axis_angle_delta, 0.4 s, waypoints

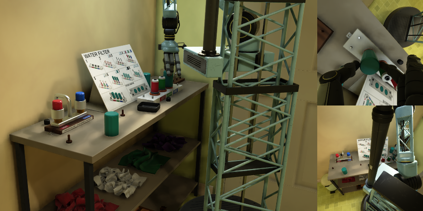R 533 193 982, -4 0 -100, -100 1 4, 56, tips 0 -41 176, 30 108 170, 0 38 178, -30 108 171. Camera -1373 762 1400, 92 -25 -30, -25 -97 3

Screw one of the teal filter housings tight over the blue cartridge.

position: 0.0 0.0 1.3; rotation: 0.00 0.00 1.00 38.4; gripper: 6.7; thumb: 0.0 -0.6 0.0; index: 0.0 0.9 -0.6; middle: 0.0 0.6 0.0; ring: 0.0 0.8 -0.6
